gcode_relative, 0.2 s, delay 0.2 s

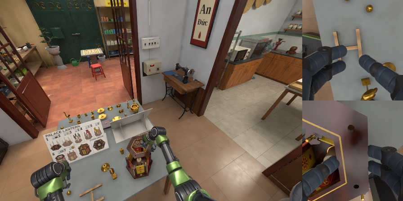R 605 -43 1000, 1 0 -100, -40 -92 0, 34, tips 0 -25 145, 12 26 146, -12 25 146. L 412 435 1073, -8 12 -99, 99 14 -7, 16, tips 0 17 145, 12 -16 147, -12 -16 147. Base. Head -6 38. Camera 120 -8 1841, 78 -9 -62, -11 -99 0

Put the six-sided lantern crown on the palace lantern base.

T1 G91 G1 X-20.4 Y5.0 Z-4.3 A0.0 B0.0 C0.0 S19.0
T2 G91 G1 X-0.5 Y0.0 Z0.2
